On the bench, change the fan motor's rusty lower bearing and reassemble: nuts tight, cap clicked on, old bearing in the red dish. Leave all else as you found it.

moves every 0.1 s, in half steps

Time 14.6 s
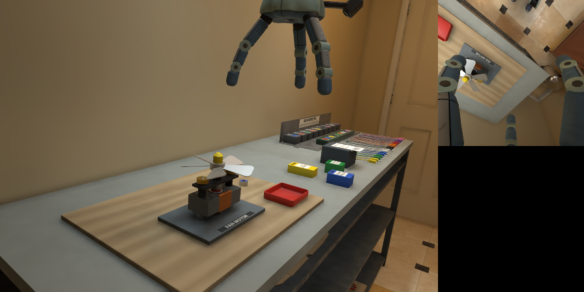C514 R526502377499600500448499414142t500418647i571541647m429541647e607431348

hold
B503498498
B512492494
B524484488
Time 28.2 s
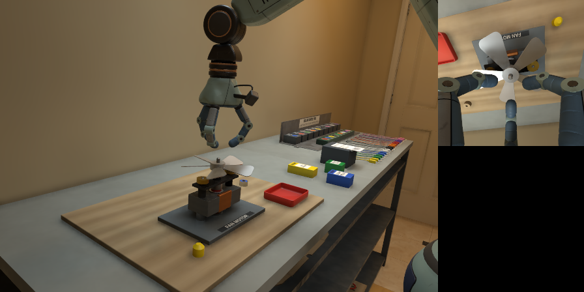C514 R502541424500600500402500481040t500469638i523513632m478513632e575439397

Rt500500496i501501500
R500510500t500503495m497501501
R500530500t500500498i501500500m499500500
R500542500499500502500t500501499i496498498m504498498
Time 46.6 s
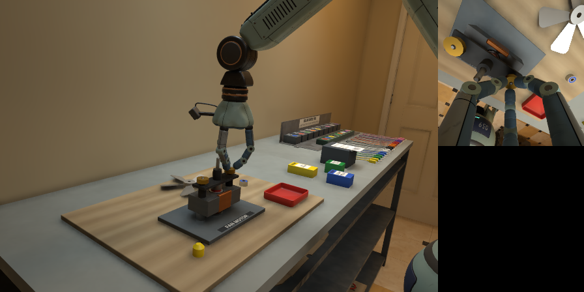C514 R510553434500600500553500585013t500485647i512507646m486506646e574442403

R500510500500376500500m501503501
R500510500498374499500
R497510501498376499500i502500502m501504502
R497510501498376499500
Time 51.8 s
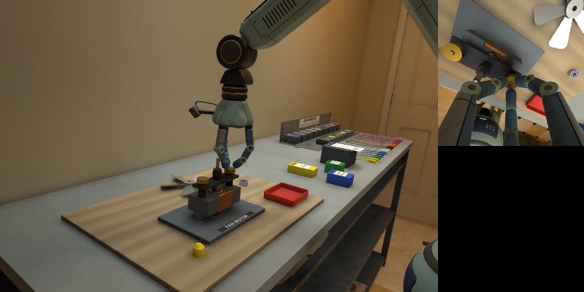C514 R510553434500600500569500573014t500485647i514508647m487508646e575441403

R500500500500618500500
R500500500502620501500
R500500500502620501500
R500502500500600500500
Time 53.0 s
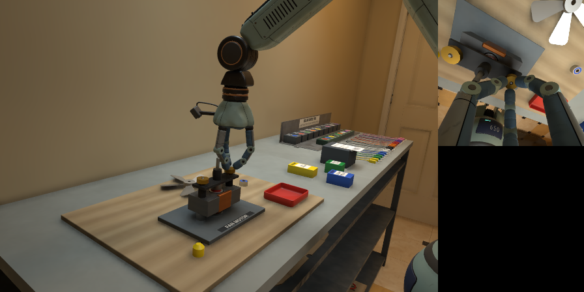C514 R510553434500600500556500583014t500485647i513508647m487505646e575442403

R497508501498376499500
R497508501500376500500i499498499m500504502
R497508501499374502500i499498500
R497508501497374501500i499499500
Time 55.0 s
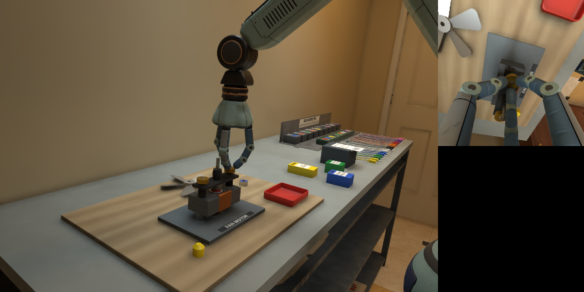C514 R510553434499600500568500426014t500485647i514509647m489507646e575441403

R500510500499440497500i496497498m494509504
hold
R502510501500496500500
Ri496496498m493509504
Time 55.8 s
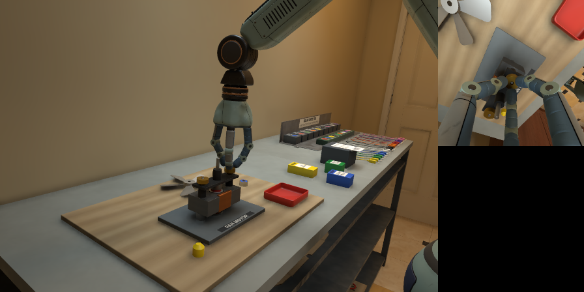C514 R510553434499600499578500438014t500485647i514508647m488508646e575442403

R501502498i495495497
R500498500501516498500m492508504
R500498500501562498500i498499500m495504502
R500496500502602501500i502502502m503495498
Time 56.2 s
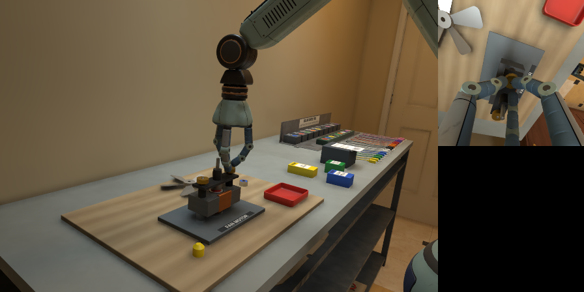C514 R510552434500600500556500417017t500485647i510505645m482515650e575441403

R500498500502620501500i503503502m505493497
R500500500500622500500m505493497
R498502499500620500500
R500500500500618500500
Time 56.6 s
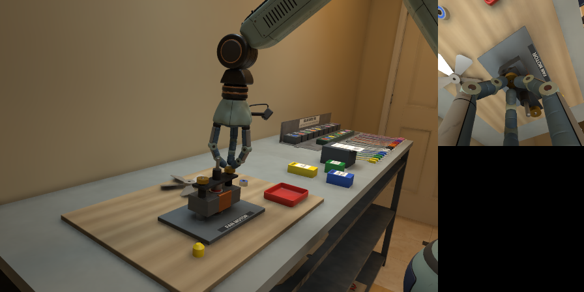C514 R510552434500600500481500402014t500485647i512507646m487508647e575441402

R500500500500622500500
R500500500500620500500
R500500500500620500500
R500500500500620500500
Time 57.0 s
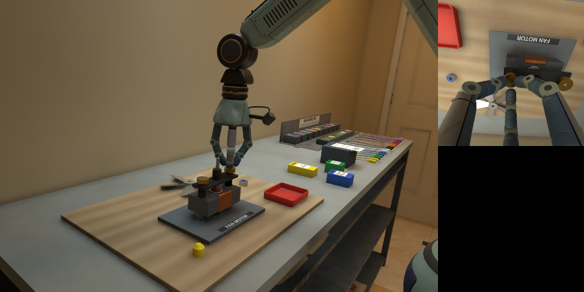C514 R510552434500600500407500464013t500485647i512507646m487507647e575441402

R500502500500618500500
R500502500500620500500
R500500500500620500500
R500500500500620500500
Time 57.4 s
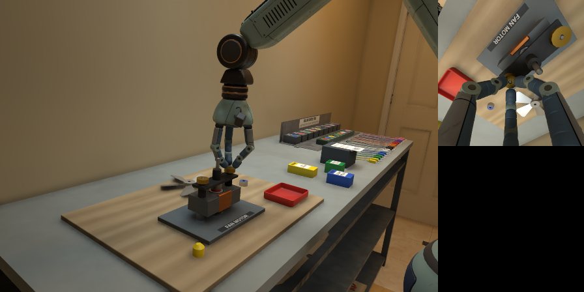C514 R510552434500600500414500550013t500485647i512507646m487507647e575441403

R500500500500620500500
R500500500500620500500
R500500500500620500500
R500500500500622500500
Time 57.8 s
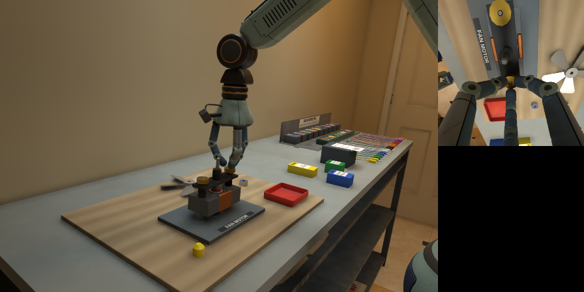C514 R510552434500600499485501599013t500485647i512507646m487507647e575441403

R500500500503620499500
R501500498503620499500
R501502498500622500500
R500502500500618500500
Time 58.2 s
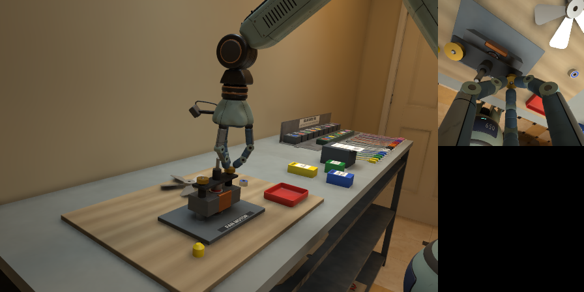C514 R510552434500600500560500580013t500485647i512507646m487507647e575441402

R499500502502620501500
R500500500502620501500
R501500498500622500500
R500502500500600500500
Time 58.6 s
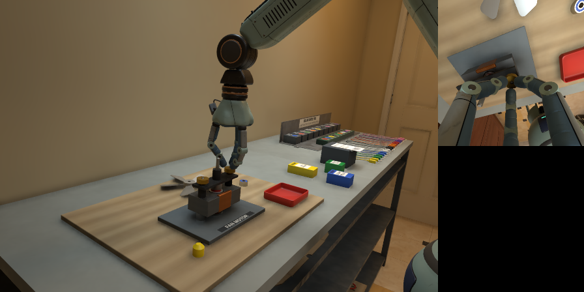C514 R510552434500600500600500494013t500485647i512507646m487507647e575441403

R500508500500554500500
R500512500500500500500
R500510500500438500500m499500500
R500510500500396500500i501501501
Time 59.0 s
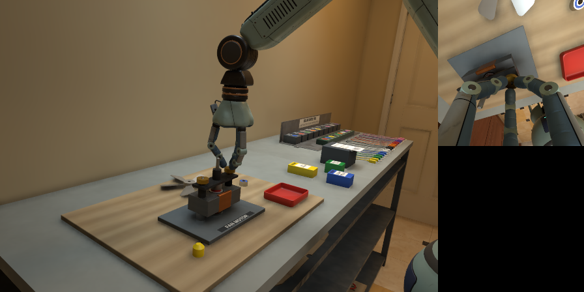C514 R510553434500600500600500510013t500485647i512507646m487506646e574442403

R500508500500380500500m500502501
R500508500500378500500
R499508502498376499500m500503502
R499508502498378499500i502501502
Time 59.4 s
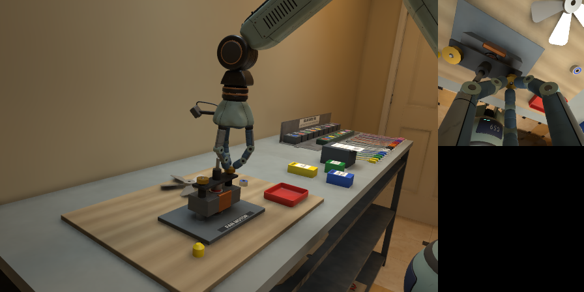C514 R510553434500600500555500583013t500485647i512507646m487506646e575442403

R499508502500376500500m500504502
R497510501500378500500i503501502
R497510501498376499500
R497510501498378499500i504502502m500505502
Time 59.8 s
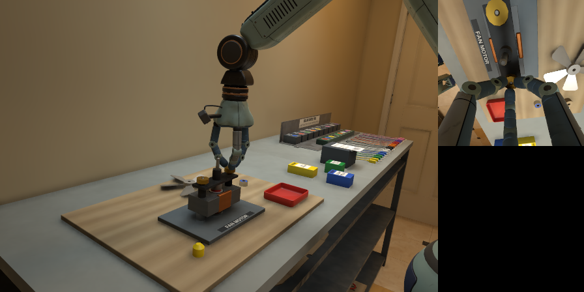C514 R510553434500600500470500595012t500485647i511507646m487505646e575442403

R497510501498378499500
R497510501498376499500m500506502
R497510501498376499500i505503502
R497510501498378499500m500507502
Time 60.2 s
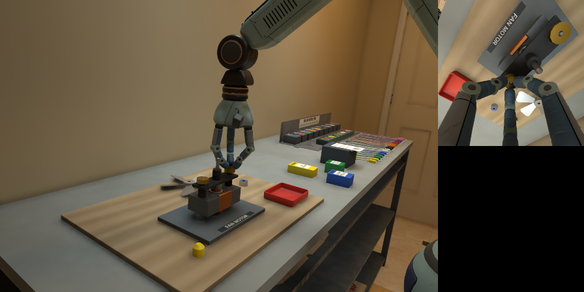C514 R510553434500600500406500535012t500485647i512506646m487505646e575442403

R498510499498376499500m500508502
R498510499498378499500m499508502
R498510499498374499500i505504503m499509502
R496510498498376499500
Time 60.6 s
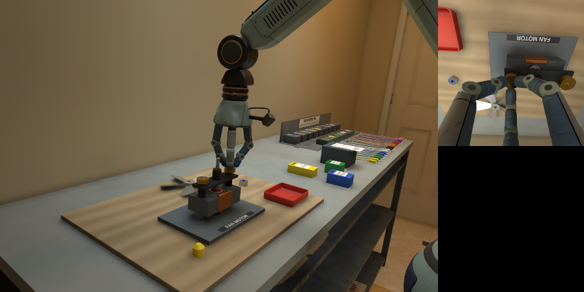C514 R510553434500600500414500449012t500485647i513507646m489507646e575441403

R499510497498380499500m498508502
R499510497500378500500m497507502
R499510497500376500500i505504503m496506503
R499510497501376498500
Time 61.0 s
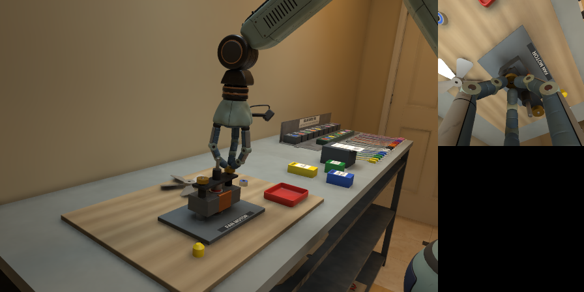C514 R510553434499600500485500401013t500485647i513507646m489509646e575441403

R498510499499376497500i505504503
R501510498498376499500m495505503
R501510498500378500500
R501510498500398500500i505503503m494504503
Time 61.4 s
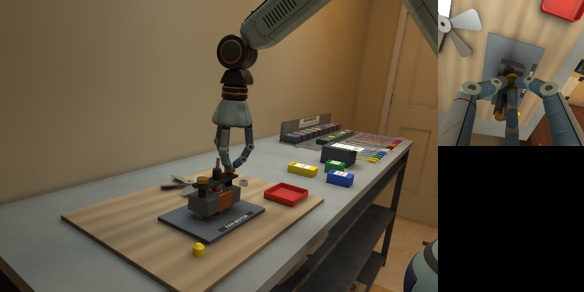C514 R510553434500600500567500426014t500485647i513509646m489509646e575441403

R501510498500440500500
Rm494503503
Ri506502503m493503503
Ri506501503
R500508500
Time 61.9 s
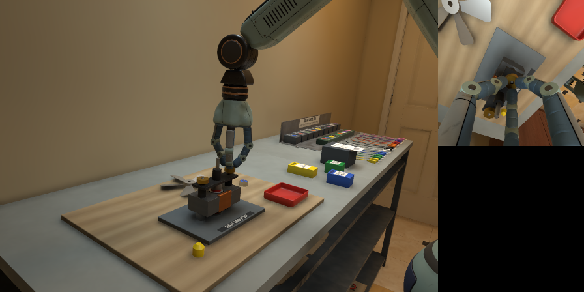C514 R510553434499600500578501438014t500485647i512509647m488509647e575441402

R500504500m493503503
R500498500500516500500i507501503m497500500
R502498501500558500500m503497498
R502498501500594500500i505501502
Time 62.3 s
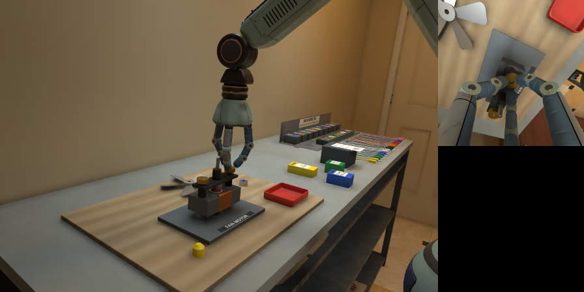C514 R510552434500600500565500424020t500485647i517509649m483510648e575441402

R500498500500610500500i498499499m504497499
R498500499500612500500i495498498
R500502500500612500500i495498497
R500500500500612500500i497499498
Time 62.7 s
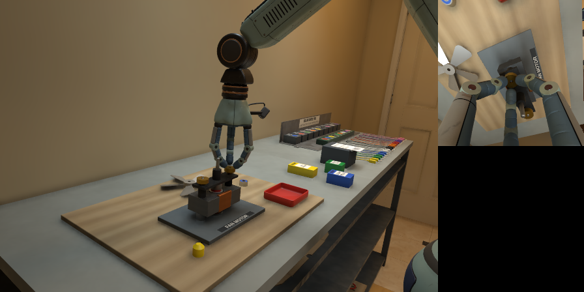C514 R510552434500600500499500400016t500485647i515508648m487508647e575441402

R500500500500610500500
R500500500500610500500
R500500500500610500500
R500500500500610500500
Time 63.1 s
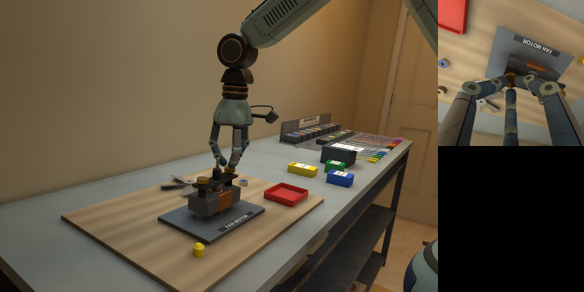C514 R510552434500600500419500442014t500485647i513507646m487507647e575441402

R500502500500610500500
R500502500501612498500
R500500500501612498500
R500500500502610501500
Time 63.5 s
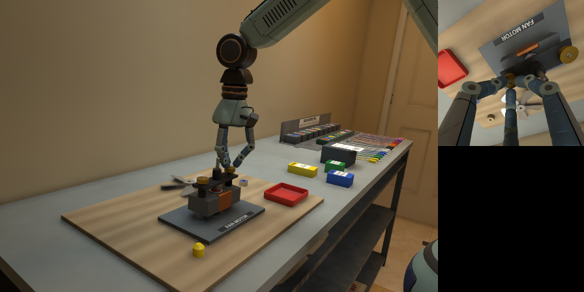C514 R510552434501600500402501521014t500485647i513507646m487507647e575441402

R500500500502610501500
R500500500500612500500
R500500500500612500500
R500502500502610501500
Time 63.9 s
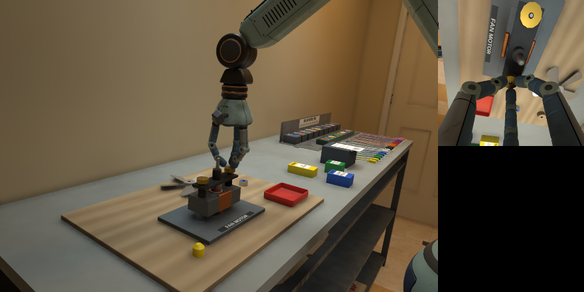C514 R510552434500600500449500586014t500485647i513507646m487507647e575441402

R500500500502612501500
R500500500500610500500
R500500500500610500500
R500504500502592501500
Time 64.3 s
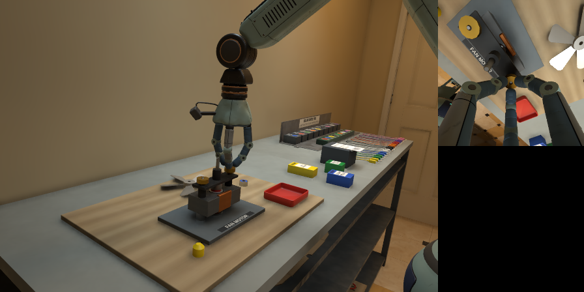C514 R510552434500600500530500595014t500485647i513507646m487507647e575441403

R500508500502550501500
R500510500500498500500
R500510500498442499500m499500500
R498510499498404499500
